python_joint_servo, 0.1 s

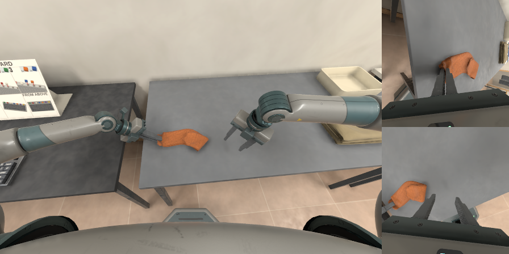R joints 73 53 -90 137 -113 78 -59, 440 -184 917, 12 17 -98, -57 -79 -21, 64. L joints 52 57 -83 111 85 -37 55, 515 163 818, 14 -65 -75, 16 -73 67, 5. Torso joints 758. Base. Head 0 54. Camera 127 0 1472, 58 0 -82, 0 -100 0
right.servo_j([1.271, 0.917, -1.566, 2.394, -1.976, 1.366, -1.024])
right.gripper.move(0.064)
left.servo_j([0.915, 1.000, -1.452, 1.942, 1.489, -0.647, 0.956])
left.gripper.move(0.005)
torso.move(0.758)
base.move(0.000, 0.000, 0.000)
head.move(-0.001, 0.951)

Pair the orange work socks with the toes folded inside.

right.servo_j([1.293, 0.968, -1.550, 2.366, -1.927, 1.349, -1.103])
left.servo_j([1.012, 0.953, -1.469, 1.984, 1.395, -0.813, 1.103])
left.gripper.move(0.003)
head.move(0.001, 0.948)
